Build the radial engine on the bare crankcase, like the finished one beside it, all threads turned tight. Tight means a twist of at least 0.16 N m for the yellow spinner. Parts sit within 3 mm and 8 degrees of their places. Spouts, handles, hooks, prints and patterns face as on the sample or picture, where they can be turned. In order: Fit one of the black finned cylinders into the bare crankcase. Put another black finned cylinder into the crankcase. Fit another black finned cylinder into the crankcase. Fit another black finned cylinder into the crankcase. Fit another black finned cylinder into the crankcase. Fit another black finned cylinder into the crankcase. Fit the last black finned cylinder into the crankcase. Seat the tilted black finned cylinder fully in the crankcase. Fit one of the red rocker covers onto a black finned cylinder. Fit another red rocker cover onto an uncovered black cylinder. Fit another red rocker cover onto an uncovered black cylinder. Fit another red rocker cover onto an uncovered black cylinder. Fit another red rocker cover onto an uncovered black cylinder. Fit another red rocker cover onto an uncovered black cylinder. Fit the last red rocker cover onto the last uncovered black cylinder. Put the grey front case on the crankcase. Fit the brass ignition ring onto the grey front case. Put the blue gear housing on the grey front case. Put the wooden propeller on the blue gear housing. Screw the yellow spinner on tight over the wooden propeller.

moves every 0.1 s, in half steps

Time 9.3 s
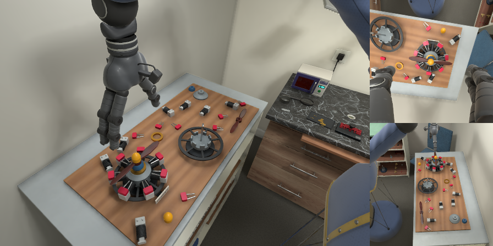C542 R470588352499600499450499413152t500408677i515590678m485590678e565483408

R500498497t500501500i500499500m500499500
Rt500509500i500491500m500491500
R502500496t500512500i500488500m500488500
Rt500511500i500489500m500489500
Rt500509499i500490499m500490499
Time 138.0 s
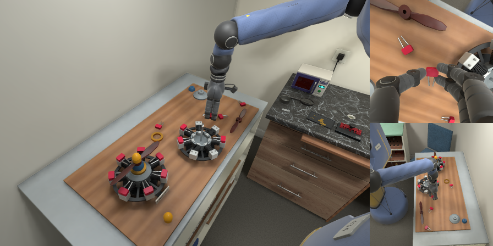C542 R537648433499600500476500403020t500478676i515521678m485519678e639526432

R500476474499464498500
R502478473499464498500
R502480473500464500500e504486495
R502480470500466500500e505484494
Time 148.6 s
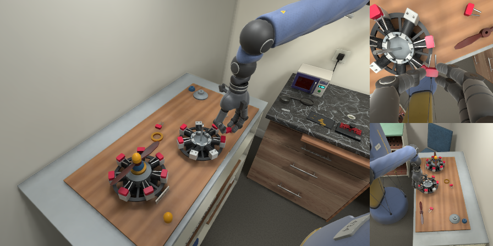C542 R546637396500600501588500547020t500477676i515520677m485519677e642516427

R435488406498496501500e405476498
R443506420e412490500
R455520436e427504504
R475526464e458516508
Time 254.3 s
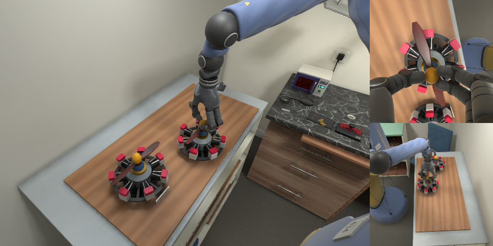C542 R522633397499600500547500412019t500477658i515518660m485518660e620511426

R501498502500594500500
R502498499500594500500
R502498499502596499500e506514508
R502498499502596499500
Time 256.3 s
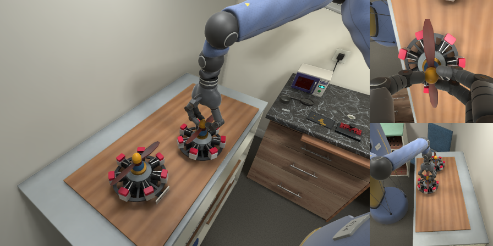C542 R522633397499600500428500569019t500477657i515519660m485518660e621517429

Rt500502500i500497499m500496499
R502498496500498500500t500501500i500499500m500499500
R502498496500494500500t500499500i500501500m500501500
R502500496500480500500t500497500i500502500m500502500
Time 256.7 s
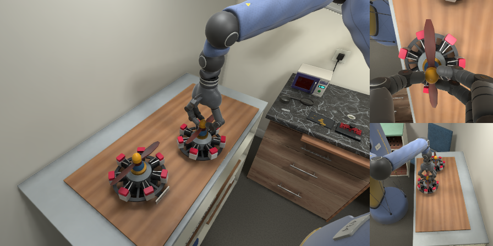C542 R522633397499600500425499567020t500477658i515520660m485519661e621518429

R500500497500462500500t500496500i500504500m500504500
R500498497500436500500t500495500i500506500m500506500e502494496
R500496497500416500500t500498500m500507499
R500496497502408499500m500504500e503490498
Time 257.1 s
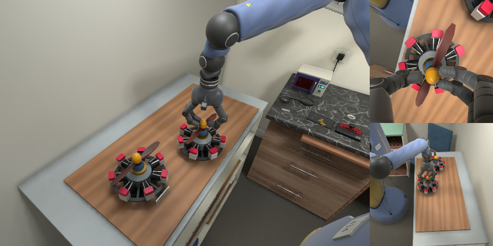C542 R523633397499600500404499530030t500472658i515524660m485524661e621516429

R500496500502406499500t500500501m500502500
R499496498500406500500e502492496
R499498498500406500500
R499498498500404500500e503492498
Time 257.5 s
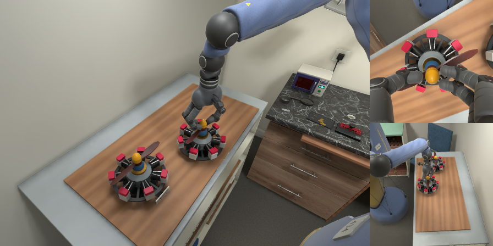C542 R523633397499600500412499452031t500472659i515526660m485526661e621514427

R499496498500404500500
R499496498500406500500e499490496
R500498497500406500500
R499496496500406500500e498490494
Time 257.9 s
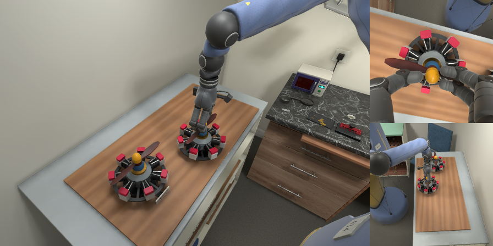C542 R522633398499600500466499406031t500472659i515526660m485526661e621511426

R500498497502406499500
R499496498500406500500e498490494
R498496497500406500500
R498496497500406500500
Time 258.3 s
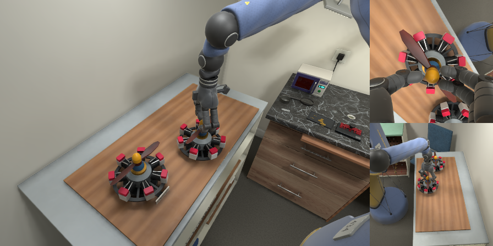C542 R522633398500600500535500406031t500472659i515526660m485526661e620508425

R500498497500406500500e499492496
R500498497500404500500
R499498496500404500500e499488493
R499498496500406500500
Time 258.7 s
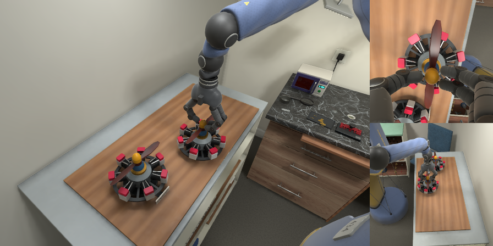C542 R522633398500600500588500453031t500472659i515526660m485526661e619505423

R499496496500406500500
R499496496500406500500e499490496
R499496496500406500500
R499496496500406500500e501488494
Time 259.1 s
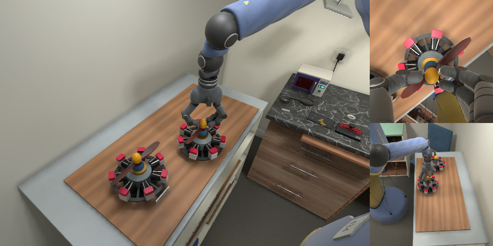C542 R522633397500600500598500522031t500472659i515526660m485526661e618502422

R502498496500406500500
R502496496500406500500e499488493
R500498497500406500500
R500498497500406500500e499488493
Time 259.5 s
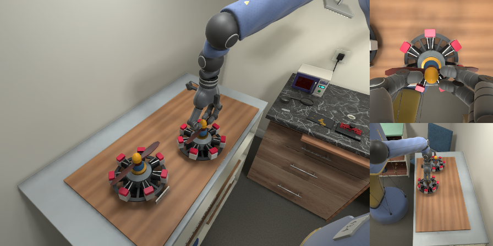C542 R522633397500600500559500581031t500472659i515526660m485526661e617499420

R500496497500406500500
R500496497500404500500e499488493
R502498496500406500500
R502496496500414500500
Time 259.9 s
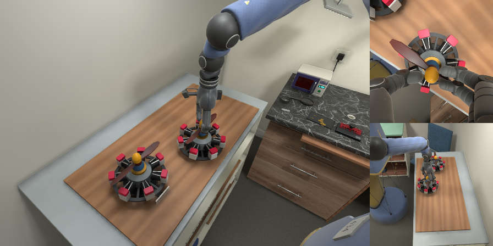C542 R522633397500600500492500600031t500472659i515526660m485526661e617496418

R500496497500432500500e509524515
R499498498500454500500
R499500498500478500500
hold
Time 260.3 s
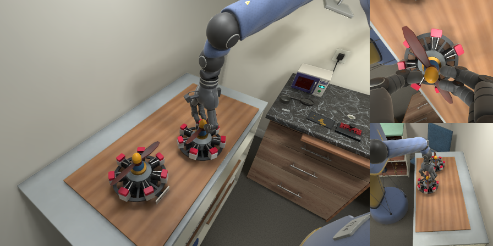C542 R522633397499600500464500593031t500472659i515526660m485526661e618498419

R499496496
hold
Rt500506500i500495500m500494500
hold
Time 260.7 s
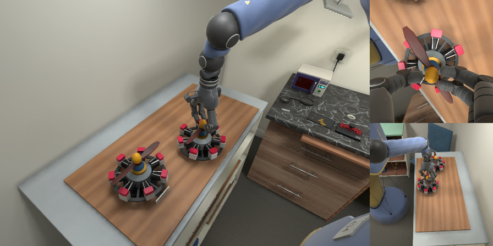C542 R522633397499600500464500593030t500473659i515525660m485525661e618498419

Ri500495500
Rt500498500i500495500m500494500
Ri500495500m500494500
Ri500495500
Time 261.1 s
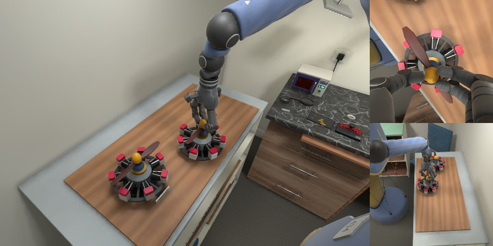C542 R522633397499600500464500593021t500475659i515519661m485518661e618498419

R500498497500508500500t500501499i500499499m500499499
R501498494500522500500t500503499i500499499m500499498
R501498494500540500500t500505498i500498498m500497498
R499498496500568500500t500505498i500496498m500496498
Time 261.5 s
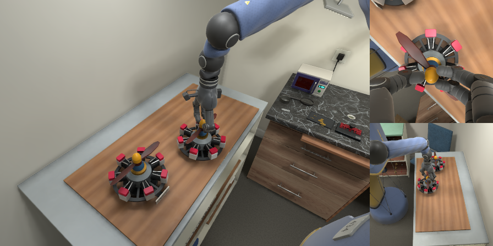C542 R522633397499600500487500599019t500477658i515519660m485518660e618499420

R499498496500588500500t500505499i500495498m500494498
R500498497500594500500e505516509
R499496496500594500500
R499498496502594499500
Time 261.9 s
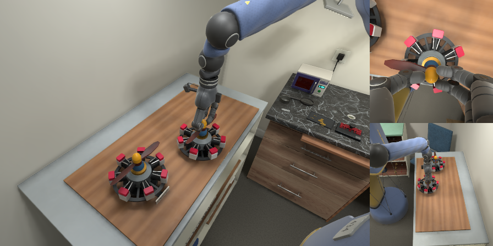C542 R522633397500600500554500584018t500477659i515519661m485518661e619503422

R499498498502594499500t500504498e503518510
R498498497501596502500
R499498498501596502500e507516509
R499498498500594500500
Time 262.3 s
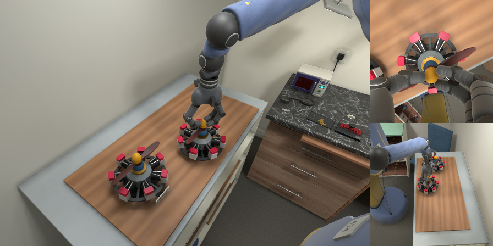C542 R522633397499600500593501536018t500477658i515518660m485517661e619506424

R499498498500594500500e503516508
R499498498500594500500
R499498498500596500500
R500498500500596500500e505516509
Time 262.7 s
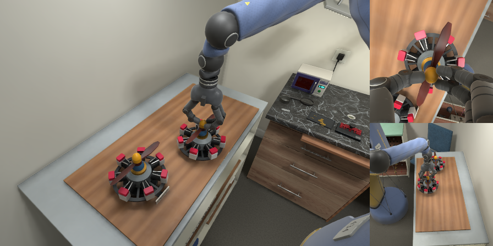C542 R522633397500600500591500457018t500477658i515518660m485517661e620509425

R500498500501594502500
R500498500503596500500e505514506
R500498500500596500500
R500498500500594500500e506516508
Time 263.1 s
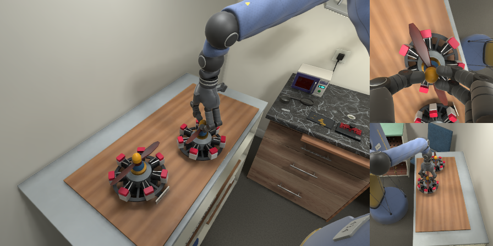C542 R522633397499600500540500409019t500477658i515518660m485518661e620512426

R501498502500596500500
R502500499500596500500e502514506
R502500499500594500500
R502498499502596499500
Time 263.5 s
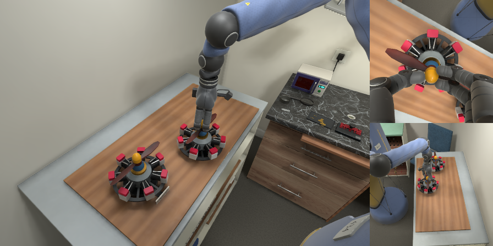C542 R522633397499600500470499404018t500477658i515518660m485518661e621514428

R502498499502596499500e503516508
R503500498500596500500
R503500498500594500500e506514505
R503498498502594499500
